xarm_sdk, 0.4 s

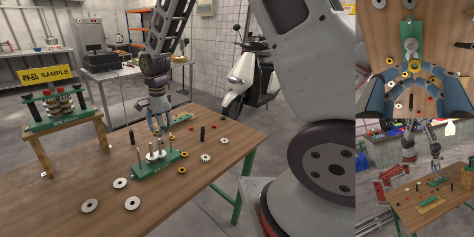R 602 -345 148, 0 -1 -100, 68 -74 1, 24, tips 19 -20 147, 18 20 146, -18 8 143, -18 -9 143. Base. Camera 501 223 516, 5 -87 -49, -100 -5 -2
arm.set_servo_cartesian([601.7, -344.7, 148.4, 179.7, 0.4, 42.5])
arm.set_gripper_position(163)
arm.move_thumb(18.6, -19.9, 146.7)
arm.move_index(18.4, 20.2, 146.5)
arm.move_middle(-18.4, 8.0, 142.7)
arm.move_ring(-18.4, -8.7, 142.9)
base.move(0.0, 0.0, 0.0)

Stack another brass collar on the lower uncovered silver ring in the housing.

arm.set_servo_cartesian([593.7, -340.2, 143.8, 180.1, 0.6, 42.4])
arm.set_gripper_position(62)
arm.move_thumb(18.6, -11.2, 143.6)
arm.move_index(17.4, 7.9, 142.1)
arm.move_middle(-18.4, 7.3, 142.8)
arm.move_ring(-18.4, -8.1, 143.1)
